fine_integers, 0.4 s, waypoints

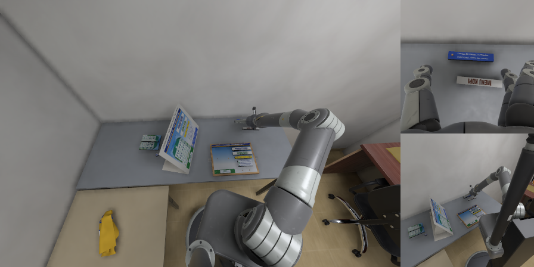R 826 59 78, 57 22 -79, 35 -94 -1, 152, tips 0 -93 176, 30 123 159, 0 91 178, -30 124 157. Base. Camera 7 180 988, 53 19 -83, 33 -94 0
82552,5854,7849,-28169,-4982,-9584,15230,0,-9285,17552,3034,12269,15885,0,9086,17777,-3034,12448,15689,0,0,0

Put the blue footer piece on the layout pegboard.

88041,6447,6515,-28330,-4815,-9641,15230,0,-9208,17554,3034,12522,15640,0,9080,17782,-3034,12404,15732,7,1,0
